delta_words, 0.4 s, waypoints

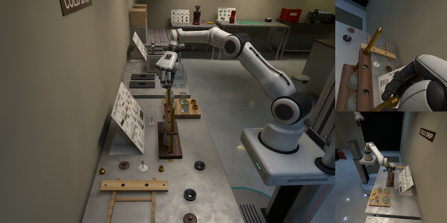R 23 530 1154, 0 100 -4, -45 -4 -89, 11, tips 22 50 177, 34 83 178, 9 83 178, -15 60 79, -31 59 72. Base. Camera 840, 2 53 85, 100 -3 0

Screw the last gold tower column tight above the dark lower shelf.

R down 3 tipaway 0 close 11t503519494i498491497m500492496r500500500l501500501 B500500500
